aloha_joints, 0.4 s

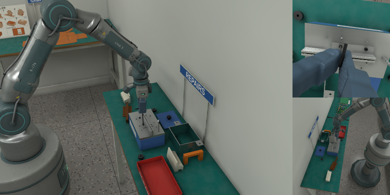R joints -18 30 106 -1 45 18, 530 157 163, -1 -1 -100, 0 100 -1, 3. Torso joints 195. Base. Camera 438 -901 898, 9 84 -53, 99 -13 -3
[-0.310, 0.518, 1.854, -0.014, 0.784, 0.318, 0.03, 0.195, 0.000, 0.000, 0.000]

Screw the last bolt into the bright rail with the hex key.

[-0.306, 0.518, 1.854, 0.002, 0.774, 1.252, 0.00, 0.195, 0.000, 0.000, 0.000]
